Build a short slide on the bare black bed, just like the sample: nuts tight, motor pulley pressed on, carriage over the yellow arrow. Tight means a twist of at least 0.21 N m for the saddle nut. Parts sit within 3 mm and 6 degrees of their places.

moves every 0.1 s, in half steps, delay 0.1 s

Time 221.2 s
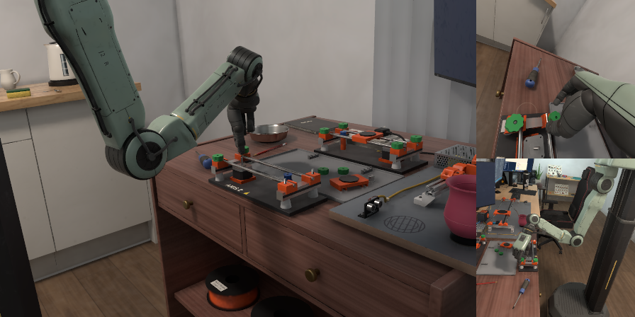C517 R495581541501600500494500600023t518526649i520584650m508552590r487549579e443559458

R568502495t501501500
R555502525t499500500
R513500545
R460498534
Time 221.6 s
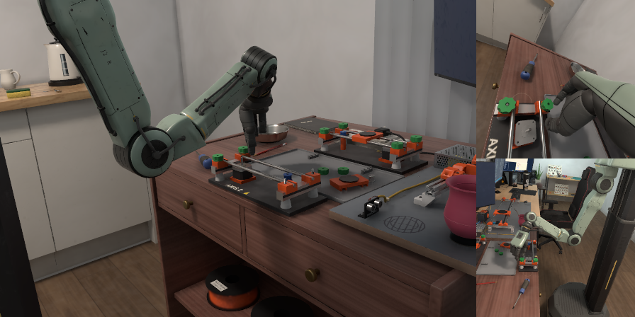C517 R504581539500600500494500600020t520529649i520584650m508552590r487549579e449557460

R429498505
R444498472t503501500
R484500456t508507500
R538502468t503503500
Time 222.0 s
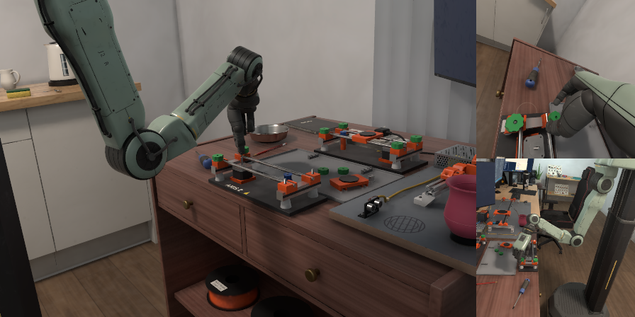C517 R495581540501600500494500600023t518526649i520584650m508552590r487549579e443559458

R568502495t501501500
R555502525t499500500
R513500545
R460498534
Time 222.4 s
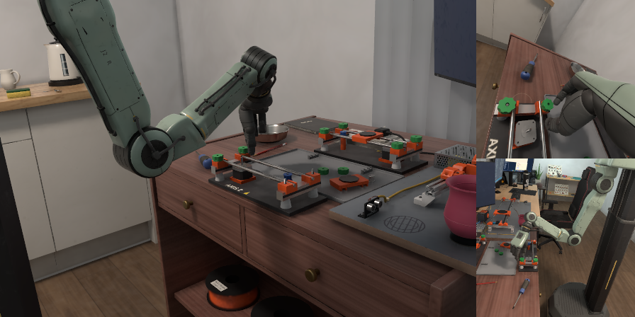C517 R504581539500600500494500600020t520529649i520584650m508552590r487549579e449557460

R429498505
R447498471
R485500454t508507500
R538502468t502503500
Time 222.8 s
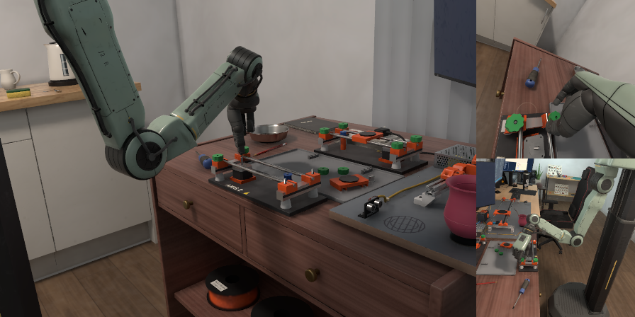C517 R495581540501600500494500600023t518526649i520584650m508552590r487549579e443559458

R568502495t500501500
R554500527
R513500545
R460498534
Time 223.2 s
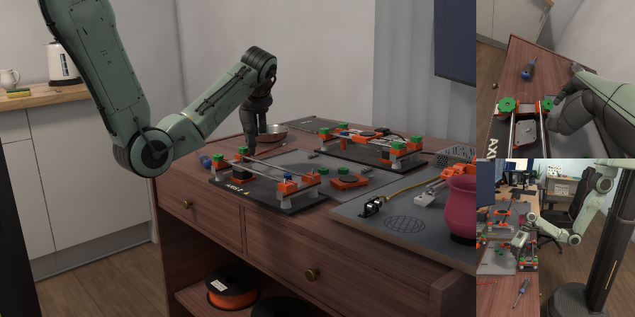C517 R504581539500600500494500600020t520529649i520584650m508552590r487549579e449557460

R429498505
R446500473
R487500455t507507499
R538500468
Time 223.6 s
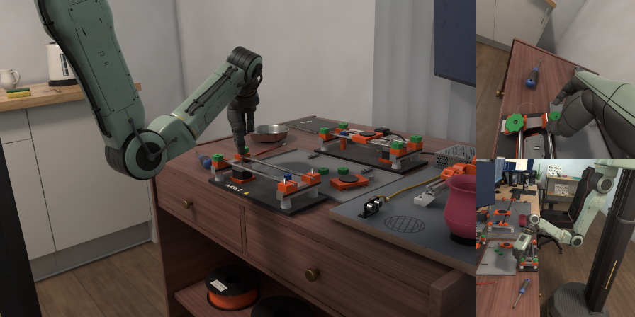C517 R495581541501600500494500600022t518526649i520584650m508552590r487549579e443559458

R568502493t501500500
R555502511t499499500
R521500519i500495499
R502496516i500499500
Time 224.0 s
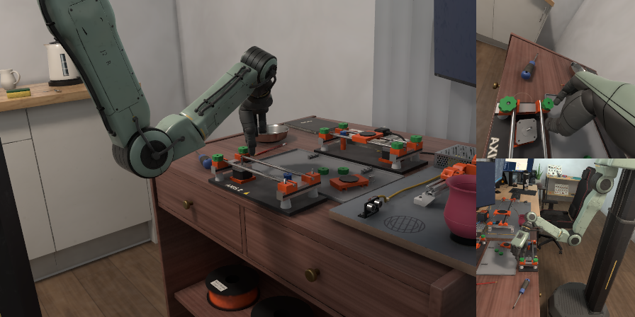C517 R504581538500600500494500600020t520529649i520585650m508552590r487549579e448558460

hold
R499500502
hold
R499500502
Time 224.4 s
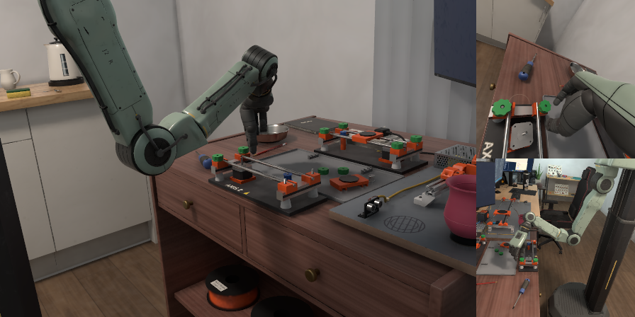C517 R504581540500600500494500600021t519528648i520584650m508552590r487549579e449557461

R492500512500498500500
R481500521
R458500515500498500500
R442500500
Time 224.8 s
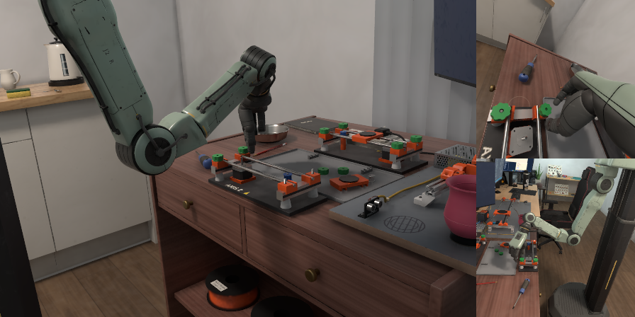C517 R502581542500600500494500600021t519528648i520584650m508552590r487549579e449557462

R456500475t504503500
R487500462t506506500
R531500472t502503500
R555502497t500501500
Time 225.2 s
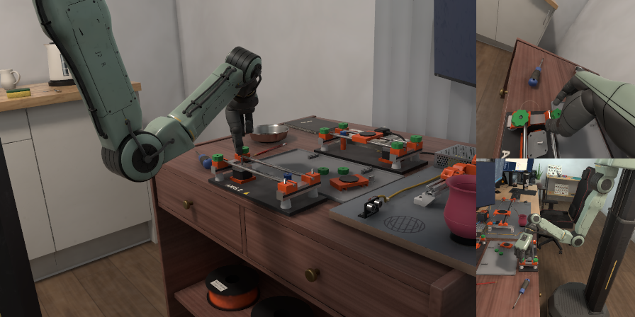C517 R495581538501600500493500600021t519528649i520584650m508552590r487549579e443559457

R544502525
R510500538
R468498526
R443498502
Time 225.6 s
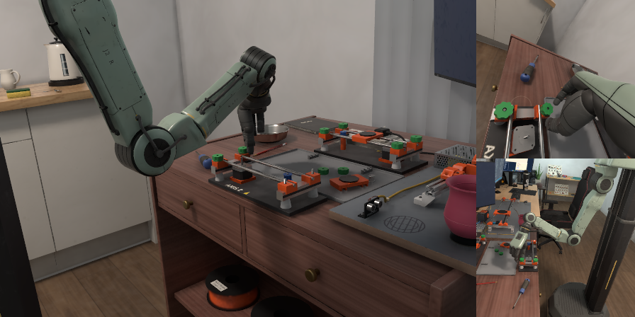C517 R502581542500600500493500600020t520529649i520584650m508552590r487549579e448557461

R455500477t504503500
R489500463t505506500
R532500474t502502500
R555502497t500501500
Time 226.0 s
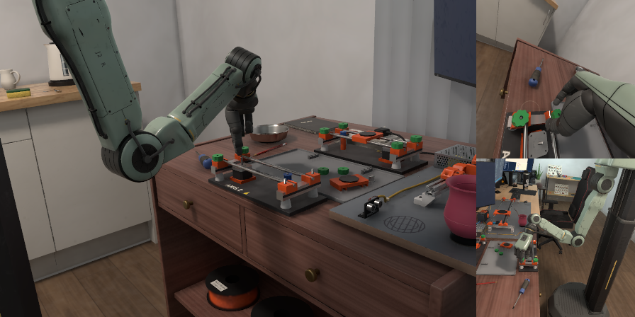C517 R495581538501600500493500600021t520528649i520584650m508552590r487549579e443559457

R543502522t499500500
R510500538
R469498528
R443498502
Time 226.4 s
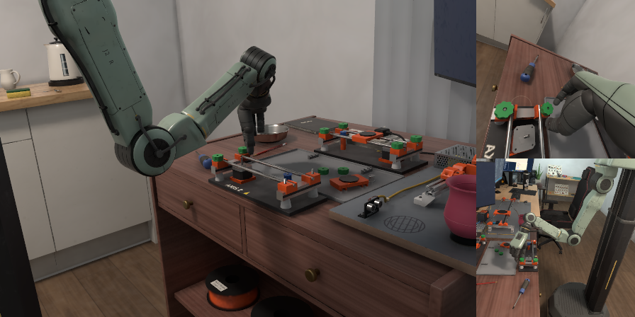C517 R502581542500600500493500600020t519529649i520584650m508552590r487549579e448557461

R455500477t504503500
R487500462t506506500
R531500472t502502500
R555500497
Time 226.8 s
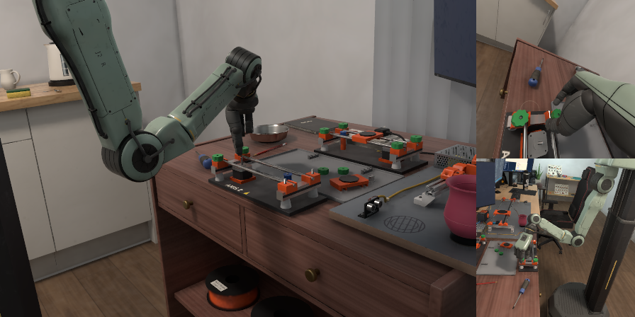C517 R495581538501600500493500600021t519528649i520584650m508552590r487549579e443559457

R544502525t499499500
R510500538i499496499
R468498526
R443498502i500499500
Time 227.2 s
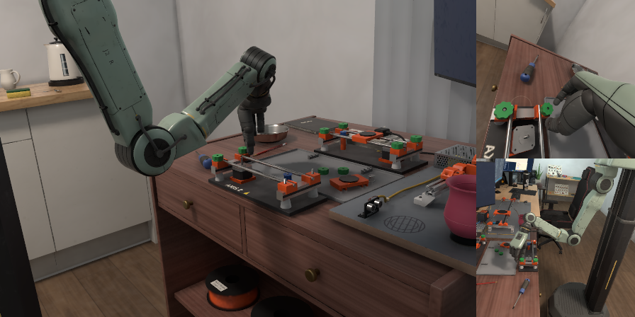C517 R502581542500600500493500600020t520529649i520584650m508552590r487549579e449557461

R456500475t504503499
R490500462t505506499
R531502472
R554502498t500501500
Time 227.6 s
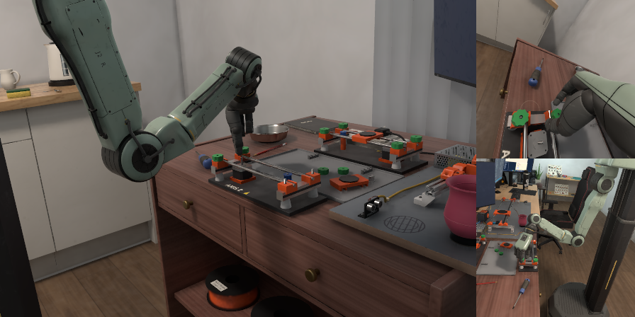C517 R495581538501600500493500600020t520528649i520584650m508552590r487549579e443559457

R542500524t499500500
R510500538
R469498528
R443498502
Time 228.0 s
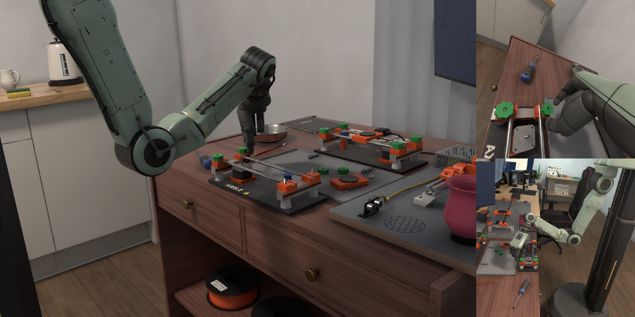C517 R502581542500600500493500600020t520529648i520584650m508552590r487549579e448557461

R456500475t504503500
R489500463t505506500
R530500474
R555502497t500501500
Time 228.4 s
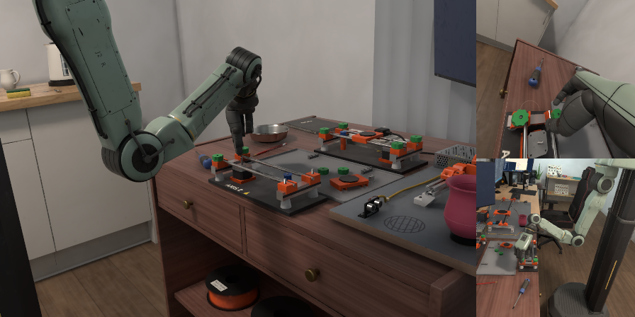C517 R495581538501600500493500600021t519528649i520584650m508552590r487549579e443559457

R543502522t499500500
R510500538
R469498528t500499500
R443498502
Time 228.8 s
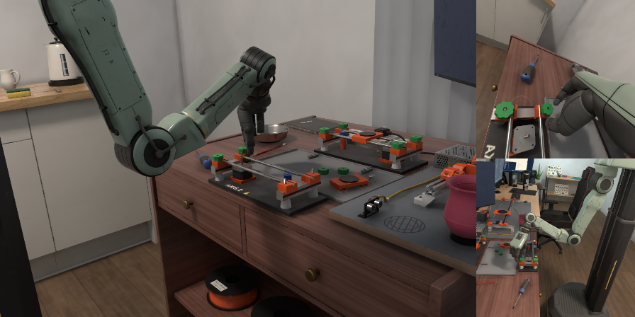C517 R502581542500600500493500600020t519529649i520584650m508552590r487549579e448557461

R455500477t504503500
R489500463t505506500
R531500472t501502500
R555500497
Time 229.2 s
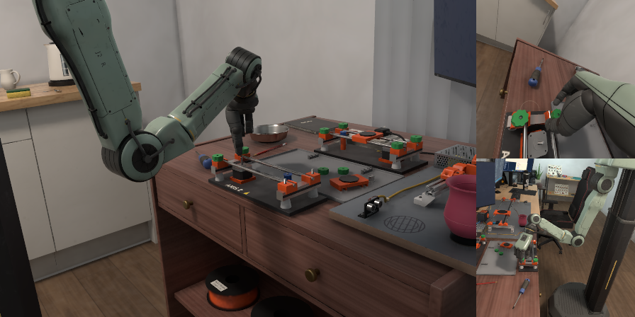C517 R495581538501600500493500600020t520528649i520584650m508552590r487549579e443559457

R543500522
R509500537
R468500526
R445500503
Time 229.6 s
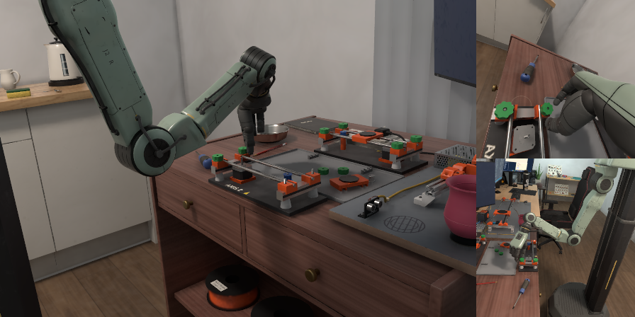C517 R502581542500600500493500600020t520529649i520584650m508552590r487549579e448557461

R455500477
R489500463t504506499
R532500474t501502500
R555500497
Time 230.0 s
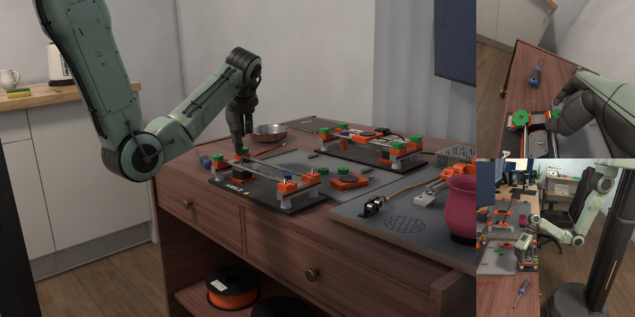C517 R495581538501600500493500600020t519528649i520584650m508552590r487549579e443559457

R542500524
R510500538
R468498526
R443500502
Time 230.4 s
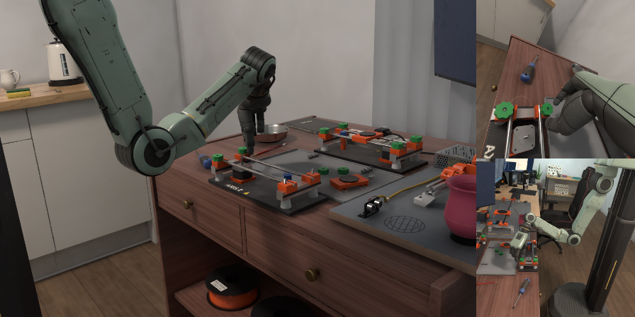C517 R502581542500600500493500600020t520529649i520584650m508552590r487549579e448557461

R455500477
R489500463t505506499
R532500474t501502500
R555500497
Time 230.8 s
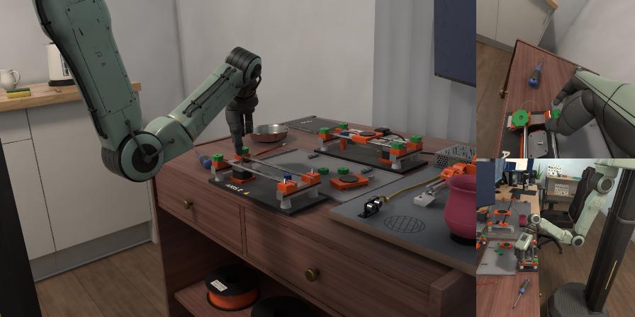C517 R495581538501600500493500600020t520529649i520584650m508552590r487549579e443559457

R543500522t499499500
R509500537
R468500526
R443500502
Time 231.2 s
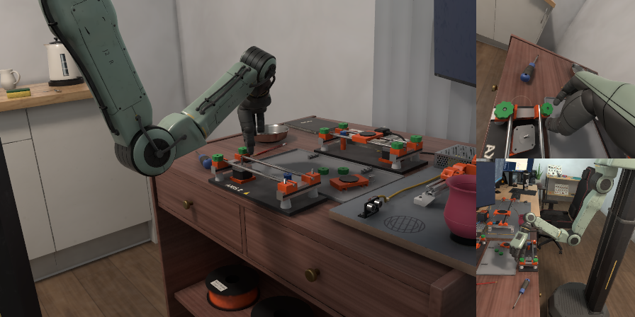C517 R502581542500600500493500600020t520529649i520584650m508552590r487549579e448557461

R455500477
R489498463t505506500
R532500474t502502500
R557502495t500501500
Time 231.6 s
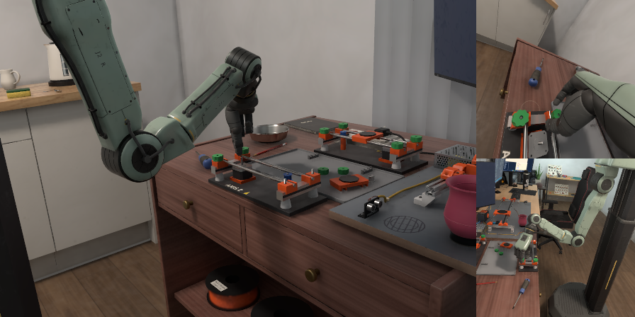C517 R495581538501600500493500600021t519528649i520584650m508552590r487549579e443559457

R544502510
R515500517
R500498514
hold
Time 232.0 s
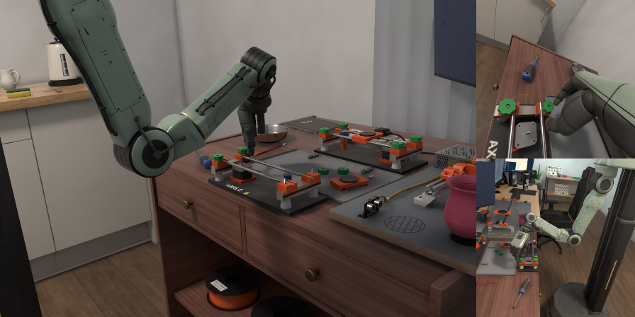C517 R503581539500600500493500600020t519529649i520584650m508552590r487549579e448558460

hold
hold
R499500512
R493500522
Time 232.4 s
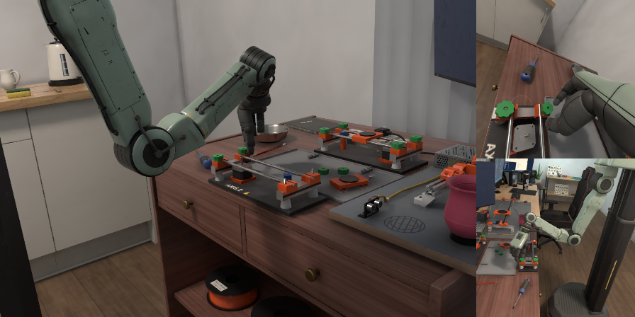C517 R503581540500600500493500600020t519529649i520584650m508552590r487549579e448557461

R467500514
R446500497
R456500475t504503500
R487498462t506506499
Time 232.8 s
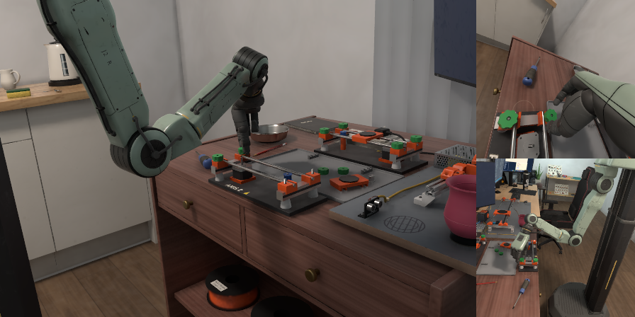C517 R497581542500600500493500600025t515524649i520584650m508552590r487549579e445558460

R532500474t502502500
R557502498
R545502523
R509500537t499500500
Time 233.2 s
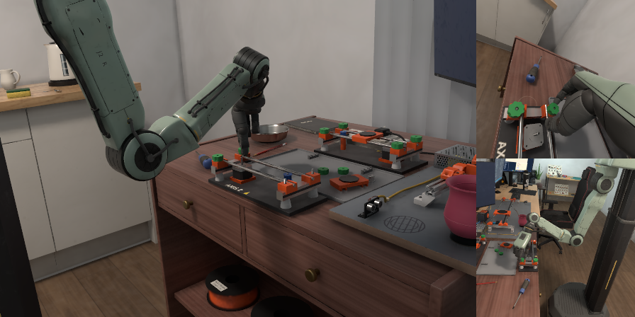C517 R500581538500600500493500600021t520529649i520587651m508552590r487549579e446558459

R468498526
R443498502
R455500477
R489500463t506506500
